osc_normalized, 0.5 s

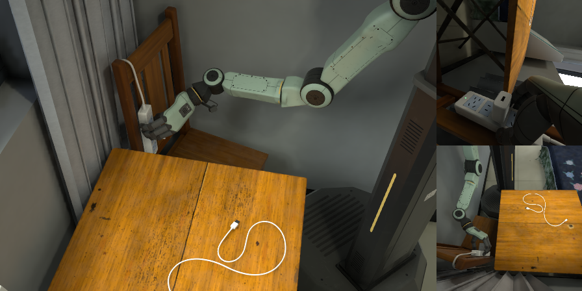R 541 530 683, 61 62 -49, -71 71 1, 47, tips 22 22 149, 27 89 150, 5 88 150, -16 87 145. Camera -573 1049 1888, 56 -40 -73, -56 -83 2

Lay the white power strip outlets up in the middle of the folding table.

[-0.166, -0.170, 0.386, 0.000, 0.000, 0.000, 0.44, -0.003, 0.012, -0.007, -0.002, -0.009, -0.003, -0.003, -0.004, -0.002, 0.000, 0.000, 0.000]
